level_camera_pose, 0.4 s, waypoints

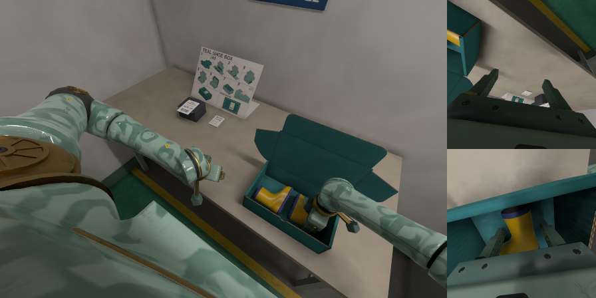R 308 656 217, 0 100 0, -57 0 -82, 72. L -51 529 338, 13 88 46, -96 0 28, 92. Base. Head 35 50. Camera 1472, 0 77 64, 100 0 0
R577664304500600500443500418072 L487632334513588546404500528092 B500500500 E500500

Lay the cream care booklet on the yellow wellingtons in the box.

R577659304 L487632334513587547404499528092
